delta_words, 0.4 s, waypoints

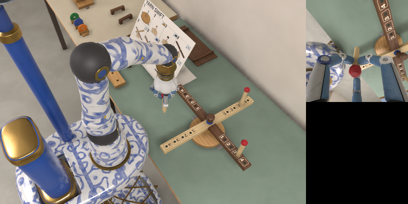R 30 895 659, -1 100 1, 87 1 -49, 11, tips 0 -16 131, 10 5 132, -12 7 132. Base. Camera 1103, -2 81 59, 100 2 0

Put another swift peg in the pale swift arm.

R right 37 up 7 near 117 tipnear 1 cw 4 close 11t500504498i494497495m507496496 B500500500
